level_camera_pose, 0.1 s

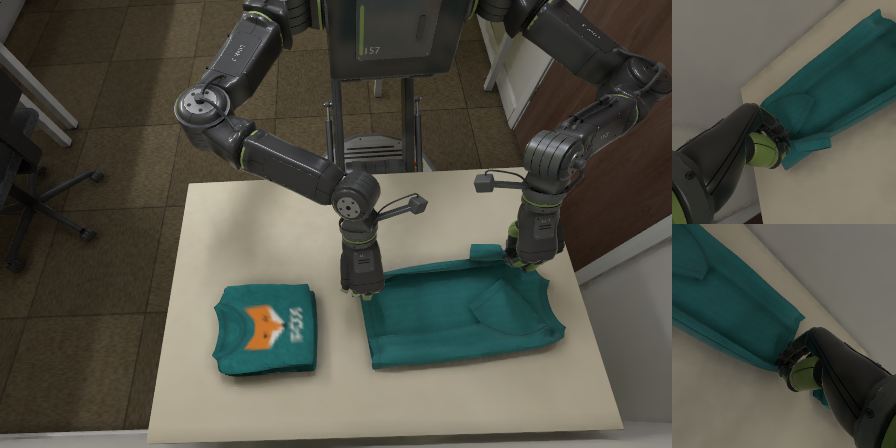R 34 733 231, -2 99 15, 12 15 -98, 0, tips 14 48 120, 22 56 125, 4 56 125, -12 50 122, -28 52 109. L 305 694 270, 0 99 16, -13 -16 98, 0, tips 14 -46 121, 21 -57 125, 3 -57 124, -12 -52 122, -27 -54 110. Base. Camera 780, -4 90 44, 100 4 0
R508683308498599515512515402000t500500500i500500500m500500500r500500500l500500500 L576673317500599516487484598000t500500500i500500500m500500500r500500500l500500500 B500500500

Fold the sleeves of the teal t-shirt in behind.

R509684306497598520512520403000t506531480i497476488m501487493r500499500 L577675312498598522487478597000t508467479i499523489m502510495
